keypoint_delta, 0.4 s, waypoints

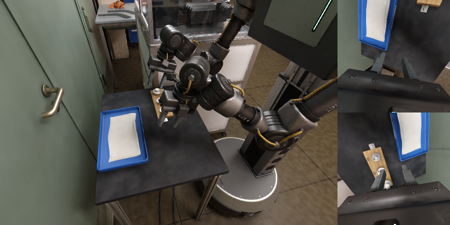R -59 426 625, -33 94 -10, -91 -35 -21, 45. L -2 426 391, -35 94 -3, 91 35 23, 45. Base. Camera 594, 0 69 72, 100 0 0

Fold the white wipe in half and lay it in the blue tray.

R503496502501500500501501500 L503497501503499499503500500 B500500500
